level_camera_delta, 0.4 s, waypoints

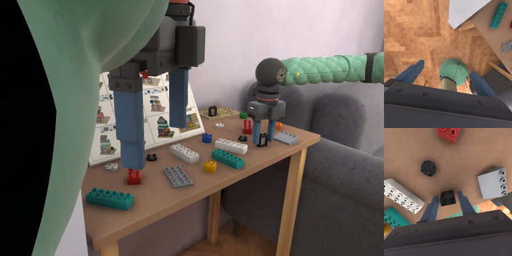R 235 347 891, 0 100 0, 89 0 46, 46. L -33 118 310, 0 100 0, 30 0 95, 110. Base. Camera 1113, 1 34 94, 100 -3 0

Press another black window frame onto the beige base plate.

R500500500500500500460 L500500500500501500500 B500500500
